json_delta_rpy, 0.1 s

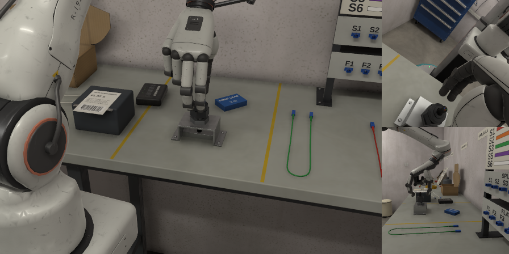R 548 -94 972, 0 0 -100, -100 -9 0, 63, tips 21 24 176, 33 108 178, 9 109 178, -14 55 91, -31 57 82. Camera -302 -378 1418, 81 29 -51, 34 -94 0

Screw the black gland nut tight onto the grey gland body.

{"arm": {"position": {"x": 0.3, "y": 0.1, "z": 22.9}, "grip": 0.47}}
